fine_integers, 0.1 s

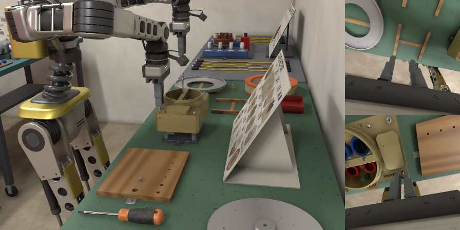R 373 -86 146, 0 0 -100, 1 -100 0, 8. L 355 323 213, 0 0 -100, 1 -100 0, 32. Base. Camera 693 -1163 529, -24 90 -36, 97 24 -4
37343,-8640,14614,31403,180,-30,814,35533,32343,21323,31397,158,-30,3177,0,0,0

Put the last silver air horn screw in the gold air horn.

37295,-8562,14297,31406,188,-40,535,35522,32346,21349,31398,157,-30,3177,0,3,2
